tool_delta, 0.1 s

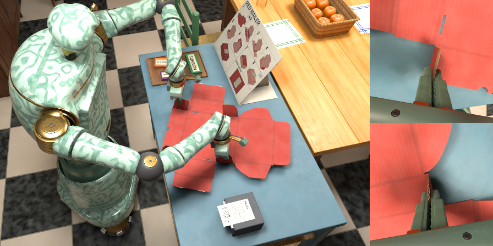R 156 1148 655, 21 98 -4, -17 0 -98, 3. L -30 1149 934, 6 100 -2, -18 -1 -98, 3. Base. Camera 1213, 0 82 58, 100 1 0

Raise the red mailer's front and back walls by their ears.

R485503491500527499497 L519498495500473499497
